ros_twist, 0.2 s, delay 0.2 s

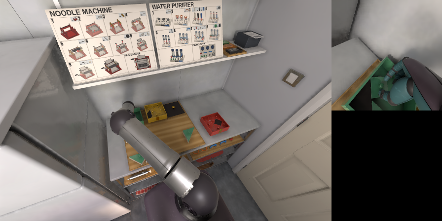R 750 194 891, -1 0 -100, 98 21 -1, 12, tips 15 28 125, 16 65 126, 7 44 70, -10 41 62, -22 40 57. Base. Camera 19 128 1697, 63 -23 -74, -34 -94 0

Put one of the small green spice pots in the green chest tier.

twist: {linear: {x: -0.216, y: 0.033, z: 0.021}, angular: {x: 0.00, y: 0.00, z: 0.05}}
gripper: {position: 0.013}
thumb: {thumb_x: 0.000, thumb_y: 0.000, thumb_z: 0.000}
index: {index_x: 0.000, index_y: 0.000, index_z: 0.000}
middle: {middle_x: -0.005, middle_y: 0.001, middle_z: 0.003}
ring: {ring_x: 0.000, ring_y: 0.000, ring_z: 0.000}
little: {little_x: 0.004, little_y: 0.000, little_z: 0.005}
cmd_vel: {linear: {x: 0.000, y: 0.000}, angular: {z: 0.00}}
